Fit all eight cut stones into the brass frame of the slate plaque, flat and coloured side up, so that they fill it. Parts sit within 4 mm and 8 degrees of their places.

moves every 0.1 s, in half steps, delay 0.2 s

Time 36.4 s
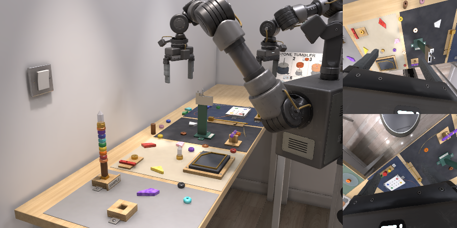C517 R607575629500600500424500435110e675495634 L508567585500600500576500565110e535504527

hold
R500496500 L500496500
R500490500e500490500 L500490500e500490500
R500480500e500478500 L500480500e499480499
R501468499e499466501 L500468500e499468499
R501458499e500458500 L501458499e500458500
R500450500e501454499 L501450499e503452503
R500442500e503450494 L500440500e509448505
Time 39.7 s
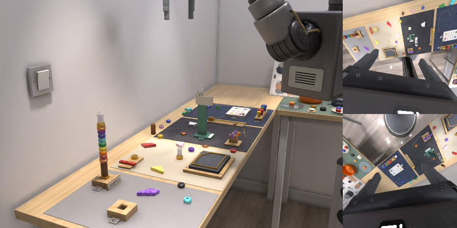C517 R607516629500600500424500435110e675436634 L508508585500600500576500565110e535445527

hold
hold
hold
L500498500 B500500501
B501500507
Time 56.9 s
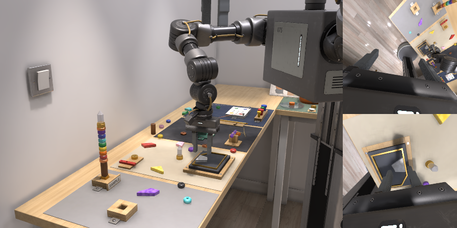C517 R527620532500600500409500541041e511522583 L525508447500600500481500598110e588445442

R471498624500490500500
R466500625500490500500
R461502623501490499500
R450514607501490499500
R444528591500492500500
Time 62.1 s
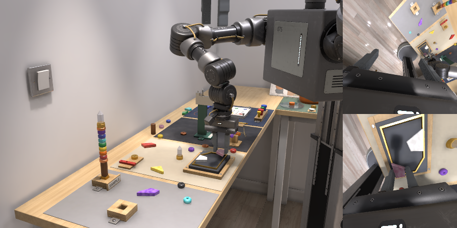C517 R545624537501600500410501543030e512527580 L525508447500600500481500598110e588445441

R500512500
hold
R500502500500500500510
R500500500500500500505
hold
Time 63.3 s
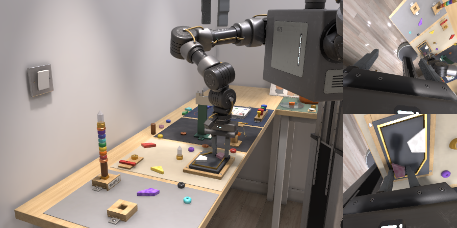C517 R545627537501600500410501543035e512529580 L525508447500600500481500598110e588445441

R449456551500528500500e482456571
R430476574500540500500e476472604
R413490597500548500500e481484625
R411498608500550500500e487490639
R414500617500550500500e497492643
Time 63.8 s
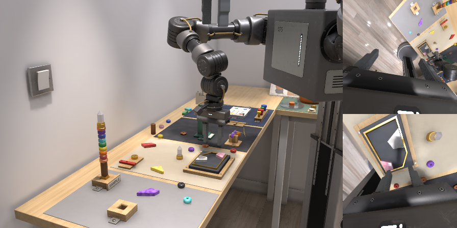C517 R536617545500600501418500557053e509520592 L525508447500600500481500598110e588445442

R421502621500550500500e507492644
R430498626500550500500
R440500627500548500500
R451500633501548501500
R460500641501550501500
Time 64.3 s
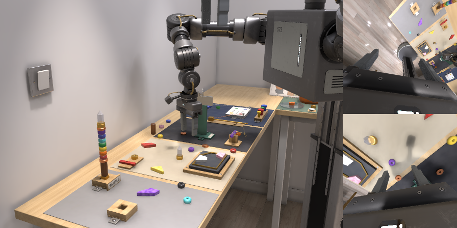C517 R516617574501600500449500586062e509518627 L525508447500600500481500598110e588445442

R474500644501550501500e556492627
R485500643500550500500
R498498642500548500500
R508498643501548501500
R521500641501544501500
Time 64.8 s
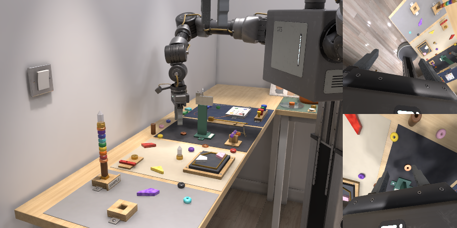C517 R508617607500600500488500599062e521517658 L524508447500600500481500598110e588445442

R529500641501540501500
R539500639500526500500
R543500638500514500500
R552500637
R556500633
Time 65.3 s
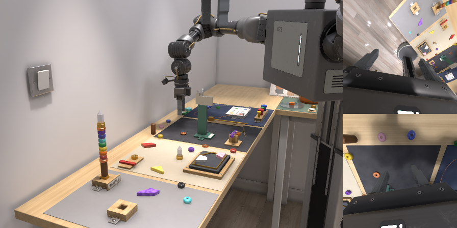C517 R513617642500600500523500597062e545519685 L525508447500600500481500598110e588445442

R560500629
R566500628
R567500627
R568500626
R571500625
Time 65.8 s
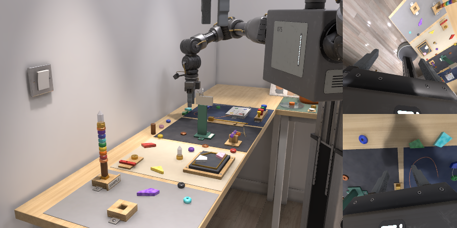C517 R527617674500600499525501597062e576524700 L525508447500600500481500598110e588445442

R571502623e592498510
R569514616
R562526606
R544532578
R530532550
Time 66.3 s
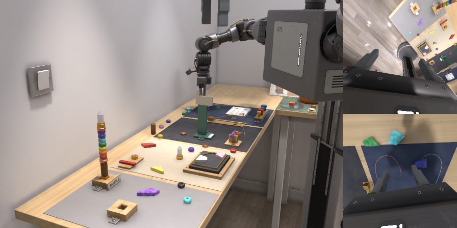C517 R544618704500600499525501597062e600526704 L525508447500600500481500598110e588445442

R513520524
hold
hold
hold
hold
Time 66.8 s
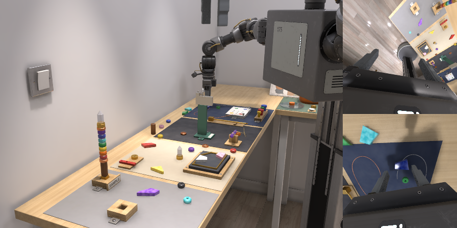C517 R551624716500600500525500597062e603525704 L525508447500600500481500598110e588445442

hold
hold
R499500499
hold
hold
hold
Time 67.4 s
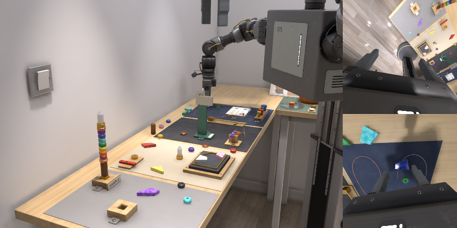C517 R551624715500600500525500597062e603525704 L525508447500600500481500598110e588445442

R500514503
R500528506
R500538506
R500538506
R500530503
R500518500
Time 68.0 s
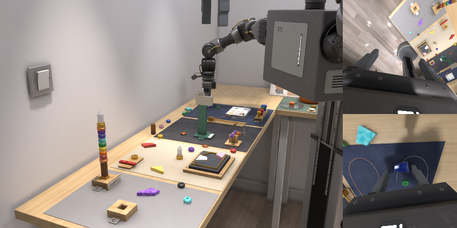C517 R551628716500600500525500597062e601525704 L525508447500600500481500598110e588445442

R499508499
hold
hold
R500500500500500500480
hold
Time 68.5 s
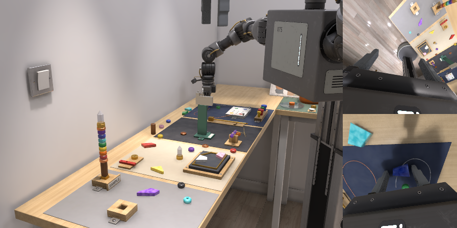C517 R551633716500600500525500597062e598526704 L525508447500600500481500598110e588445442

hold
hold
R501500499500500500495
hold
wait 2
R500488500
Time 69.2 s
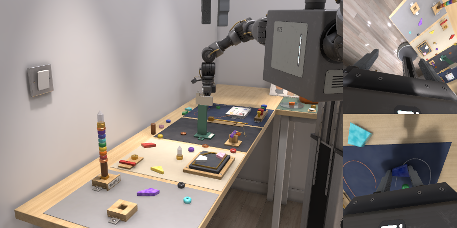C517 R551633716500600500524500597044e598526704 L525508447500600500481500598110e588445442

R500472497500502500500
R495444485500506500500e530500501
R488422464500510500500e533500501
R477412431500516500500e518488501
R465416403500524500500e489472500 Le500500500
R453440381500528500500e456468500 Le499500499
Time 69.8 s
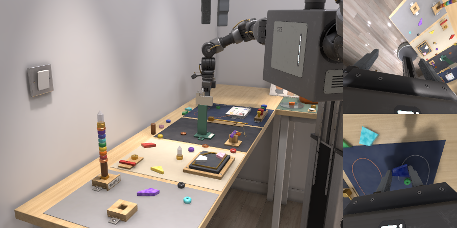C517 R550624713500600500528500596044e603526704 L525508447500600500481500598110e588445442

R446466371499530499500
R440488366499530499500
R437496369499530499500
R436500370499530499500
R437500371499530499500
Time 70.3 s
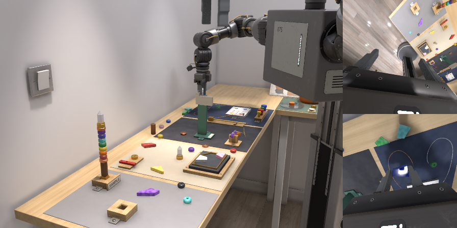C517 R539611687500600500549500587044e593522703 L525508447500600500481500598110e587445442

R436500370500530500500
R436500370500530500500e373510451
R437500371499530501500e373500440
R437498371499530501500e371482427
R441498370500530500500e372466411 Le500500497
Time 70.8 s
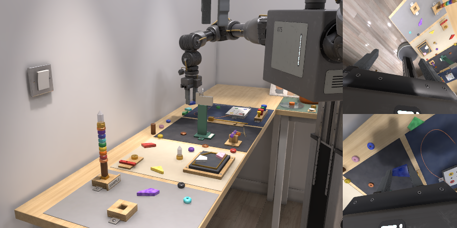C517 R523611656500600500568500573044e564525696 L525508447500600500481500598110e587445442

R443498371500530500500e379466398
R447500370500530500500e388468391
R451500365499530499500e399474388
R460498362499530501500e411484382
R465498362499530501500e423496383
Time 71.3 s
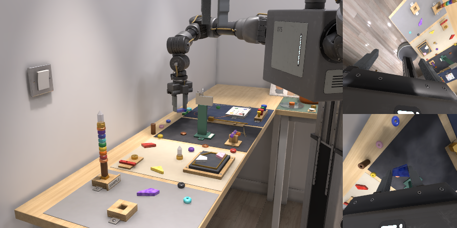C517 R509611624500600500584500554044e533519674 L525508447500600500481500598110e587445441

R477498362500530500500e433506379
R485500359500530500500e442508373
R496500359500530500500e451492365
R506498357499530501500e461486369
R518498359499530501500e471492371
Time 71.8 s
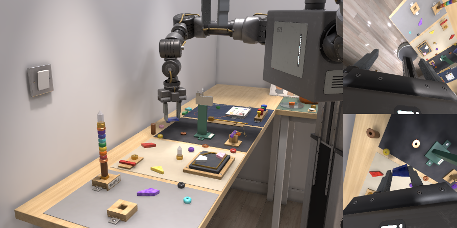C517 R501611591500600501595500531044e514518644 L525508447500600500481500598110e587445442

R529500362499530499500e481506375
R540500365499530499500e491494367
R549500367500530500500e499492367
R559506371499528501500e509504368
R568520377500526500500e514528378
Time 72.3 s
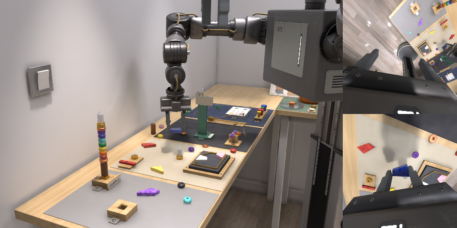C517 R505611557501600500600499506044e508517612 L525508447500600500481500598110e587445441

R571538388500522500500e520544383
R567554403500516500500e525552392
R552554431
R537542455
R516520480
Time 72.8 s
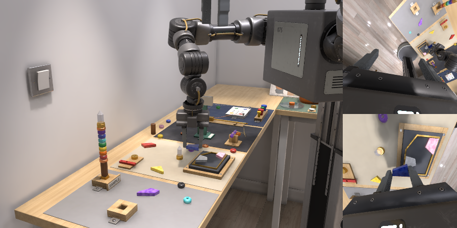C517 R520617528500600501599500486044e511523582 L525508447500600500481500598110e587445442

R506508494
hold
hold
hold
hold
